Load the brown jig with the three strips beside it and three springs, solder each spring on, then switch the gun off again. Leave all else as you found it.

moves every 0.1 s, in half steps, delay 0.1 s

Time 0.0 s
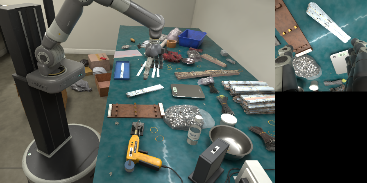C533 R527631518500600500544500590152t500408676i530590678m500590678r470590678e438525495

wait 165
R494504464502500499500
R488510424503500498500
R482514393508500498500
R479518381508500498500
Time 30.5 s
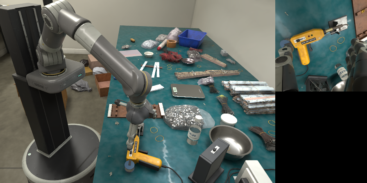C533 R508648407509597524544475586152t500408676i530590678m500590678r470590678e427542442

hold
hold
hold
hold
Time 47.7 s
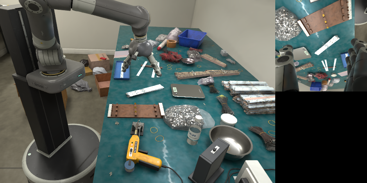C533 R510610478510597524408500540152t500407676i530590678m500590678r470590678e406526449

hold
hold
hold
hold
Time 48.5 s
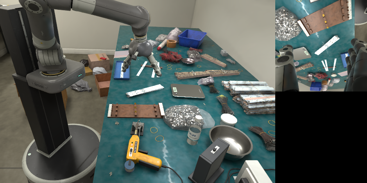C533 R510610478510597524408500540152t500407676i530590678m500590678r470590678e406526449

hold
hold
hold
hold
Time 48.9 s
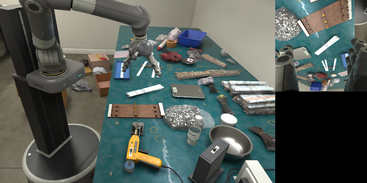C533 R510610478510597524408500540152t500407676i530590678m500590678r470590678e406526449

hold
hold
hold
hold
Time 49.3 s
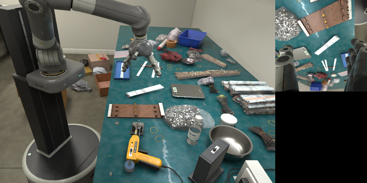C533 R510610478510597524408500540152t500407676i530590678m500590678r470590678e406526449

hold
hold
hold
hold
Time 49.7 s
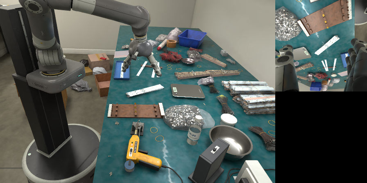C533 R510610478510597524408500540152t500407676i530590678m500590678r470590678e406526449

hold
hold
hold
hold
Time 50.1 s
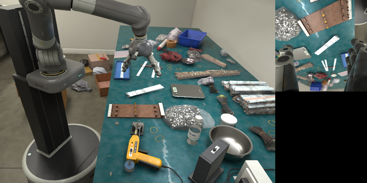C533 R510610478510597524408500540152t500407676i530590678m500590678r470590678e406526449

hold
hold
hold
hold
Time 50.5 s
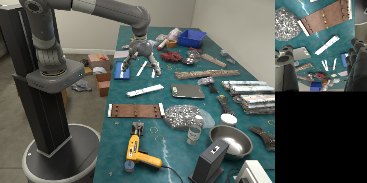C533 R510610478510597524408500540152t500407676i530590678m500590678r470590678e406526449

hold
hold
hold
hold
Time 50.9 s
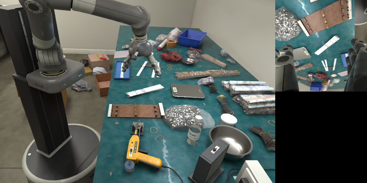C533 R510610478510597524408500540152t500407676i530590678m500590678r470590678e406526449

hold
hold
hold
hold
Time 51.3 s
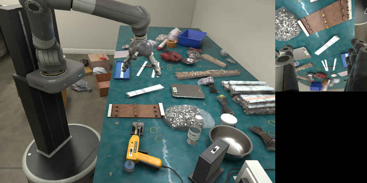C533 R510610478510597524408500540152t500407676i530590678m500590678r470590678e406526449

hold
hold
hold
hold
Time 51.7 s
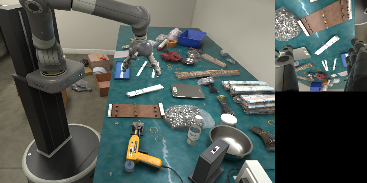C533 R510610478510597524408500540152t500407676i530590678m500590678r470590678e406526449

hold
hold
hold
hold
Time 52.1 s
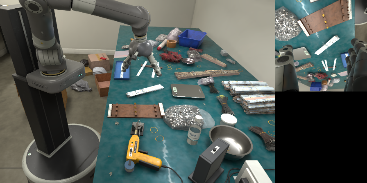C533 R510610478510597524408500540152t500407676i530590678m500590678r470590678e406526449

hold
hold
hold
hold
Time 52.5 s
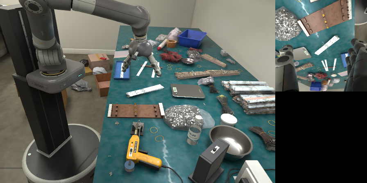C533 R510610478510597524408500540152t500407676i530590678m500590678r470590678e406526449

hold
hold
hold
hold
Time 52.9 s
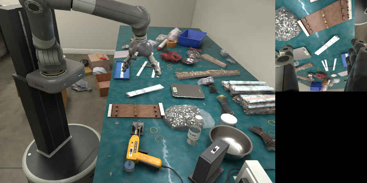C533 R510610478510597524408500540152t500407676i530590678m500590678r470590678e406526449

hold
hold
hold
hold
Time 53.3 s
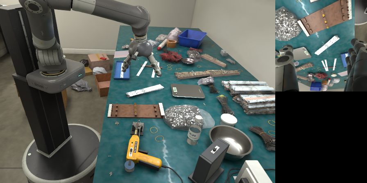C533 R510610478510597524408500540152t500407676i530590678m500590678r470590678e406526449

hold
hold
hold
hold
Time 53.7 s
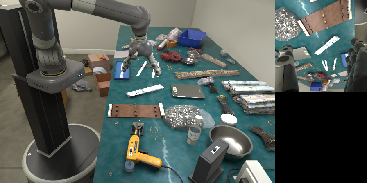C533 R510610478510597524408500540152t500407676i530590678m500590678r470590678e406526449

hold
hold
hold
hold
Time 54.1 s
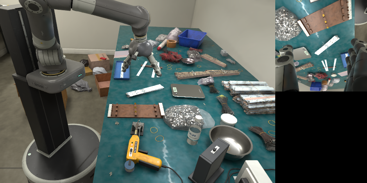C533 R510610478510597524408500540152t500407676i530590678m500590678r470590678e406526449

hold
hold
hold
hold
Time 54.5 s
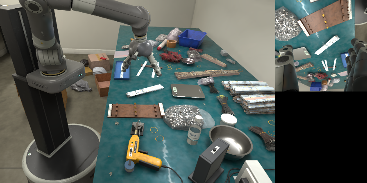C533 R510610478510597524408500540152t500407676i530590678m500590678r470590678e406526449

hold
hold
hold
hold
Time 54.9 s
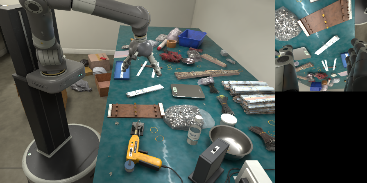C533 R510610478510597524408500540152t500407676i530590678m500590678r470590678e406526449

hold
hold
hold
hold
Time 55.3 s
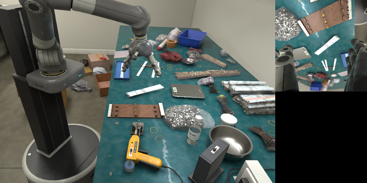C533 R510610478510597524408500540152t500407676i530590678m500590678r470590678e406526449

hold
hold
hold
hold
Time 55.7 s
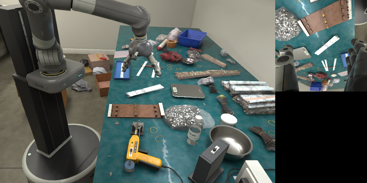C533 R510610478510597524408500540152t500407676i530590678m500590678r470590678e406526449

hold
hold
hold
hold
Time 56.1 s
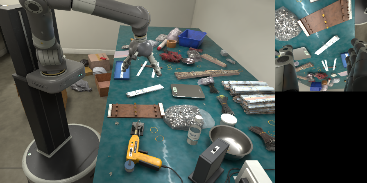C533 R510610478510597524408500540152t500407676i530590678m500590678r470590678e406526449

hold
hold
hold
hold
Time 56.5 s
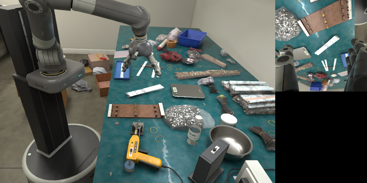C533 R510610478510597524408500540152t500407676i530590678m500590678r470590678e406526449

hold
hold
hold
hold
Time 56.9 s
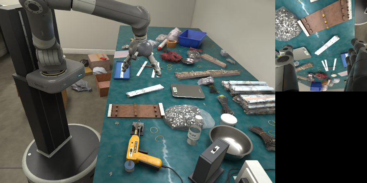C533 R510610478510597524408500540152t500407676i530590678m500590678r470590678e406526449

hold
hold
hold
hold
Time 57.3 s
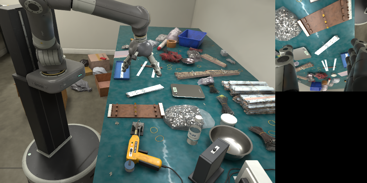C533 R510610478510597524408500540152t500407676i530590678m500590678r470590678e406526449

hold
hold
hold
hold
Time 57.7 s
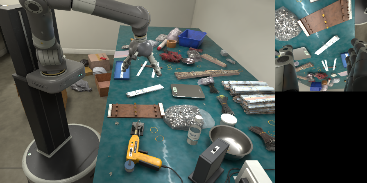C533 R510610478510597524408500540152t500407676i530590678m500590678r470590678e406526449

hold
hold
hold
hold
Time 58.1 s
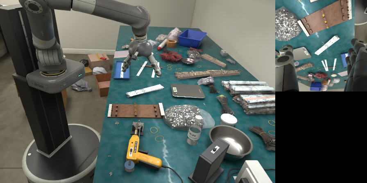C533 R510610478510597524408500540152t500407676i530590678m500590678r470590678e406526449

hold
hold
hold
hold
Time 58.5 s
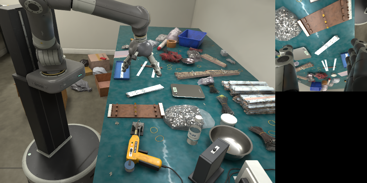C533 R510610478510597524408500540152t500407676i530590678m500590678r470590678e406526449

hold
hold
hold
hold
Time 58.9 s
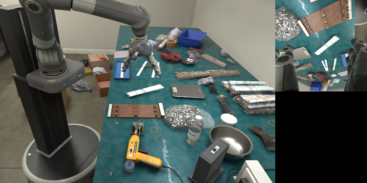C533 R510610478510597524408500540152t500407676i530590678m500590678r470590678e406526449

hold
hold
hold
hold
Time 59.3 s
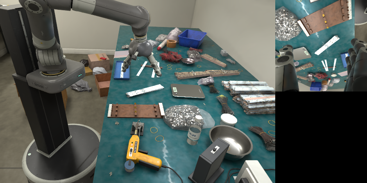C533 R510610478510597524408500540152t500407676i530590678m500590678r470590678e406526449

hold
hold
hold
hold
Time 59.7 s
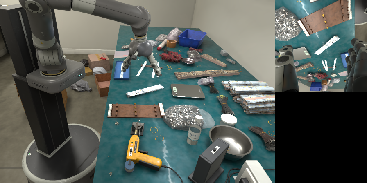C533 R510610478510597524408500540152t500407676i530590678m500590678r470590678e406526449

hold
hold
hold
hold
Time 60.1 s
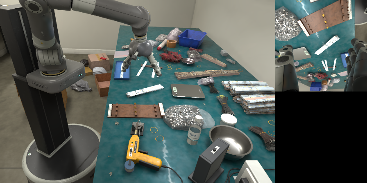C533 R510610478510597524408500540152t500407676i530590678m500590678r470590678e406526449

hold
hold
hold
hold
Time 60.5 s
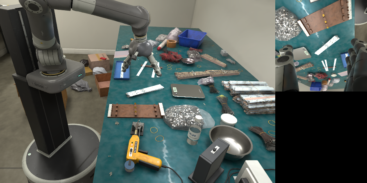C533 R510610478510597524408500540152t500407676i530590678m500590678r470590678e406526449

hold
hold
hold
hold
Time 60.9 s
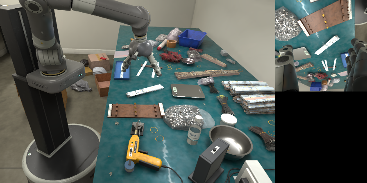C533 R510610478510597524408500540152t500407676i530590678m500590678r470590678e406526449

hold
hold
hold
hold
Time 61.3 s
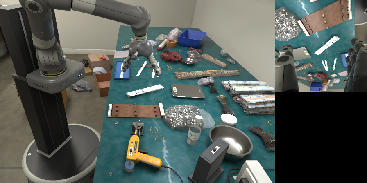C533 R510610478510597524408500540152t500407676i530590678m500590678r470590678e406526449

hold
hold
hold
hold
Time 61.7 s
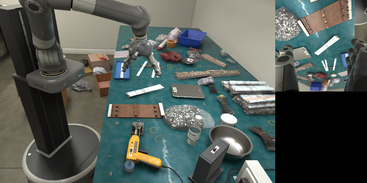C533 R510610478510597524408500540152t500407676i530590678m500590678r470590678e406526449

hold
hold
hold
hold
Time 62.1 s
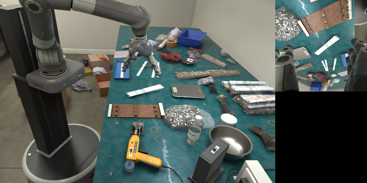C533 R510610478510597524408500540152t500407676i530590678m500590678r470590678e406526449

hold
hold
hold
hold
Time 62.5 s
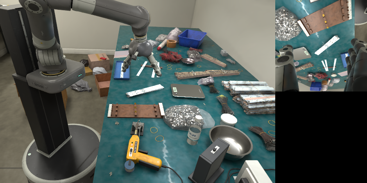C533 R510610478510597524408500540152t500407676i530590678m500590678r470590678e406526449

hold
hold
hold
hold
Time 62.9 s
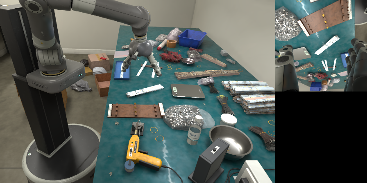C533 R510610478510597524408500540152t500407676i530590678m500590678r470590678e406526449

hold
hold
hold
hold
